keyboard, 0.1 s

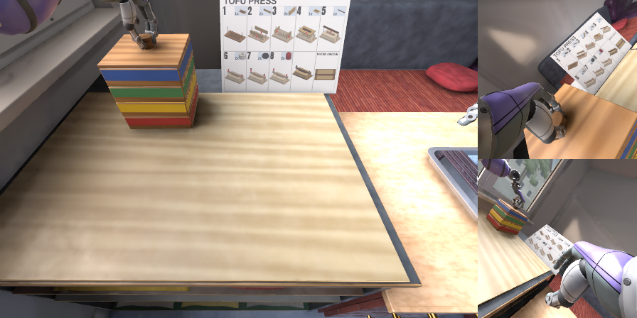R 415 246 258, -22 86 45, -38 -50 77, 50, tips 15 15 124, 24 79 126, 6 79 125, -10 40 66. L -233 206 562, 1 100 8, -34 8 -94, 18, tips 15 -29 124, 24 -63 125, 5 -63 124, -11 -43 56. Base. Head 0 50. Camera 435, 0 77 64, 100 0 0

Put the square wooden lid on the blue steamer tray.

L> z4 thumb 0 3 0 index 0 -3 0 middle 0 -3 0
